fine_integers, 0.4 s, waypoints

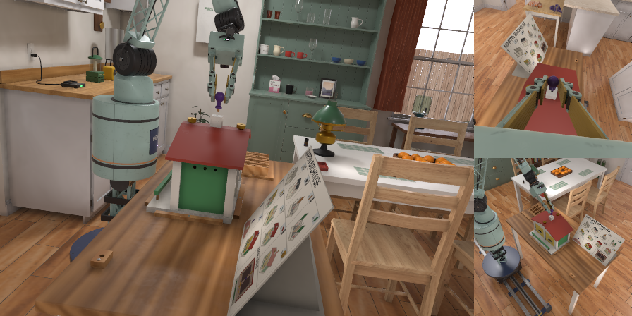R 469 -468 349, 6 -73 -68, -100 -7 -1, 30. Base. Camera 597 -1664 496, -4 96 -28, 99 8 11
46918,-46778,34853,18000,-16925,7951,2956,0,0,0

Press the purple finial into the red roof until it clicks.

46728,-46798,33564,18063,-16996,8157,0,1,3,0
